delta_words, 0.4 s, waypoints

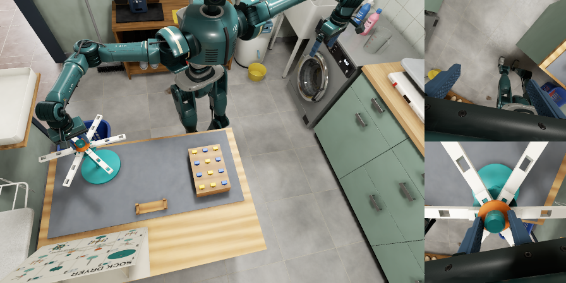R -463 818 427, 1 100 0, -83 1 -57, 41. L 511 607 809, 0 100 0, -80 0 -60, 110. Base. Camera 1070, 6 87 49, 100 -7 0

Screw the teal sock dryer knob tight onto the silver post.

R down 1 tipnear 1 ccw 46 L right 0 B500500500
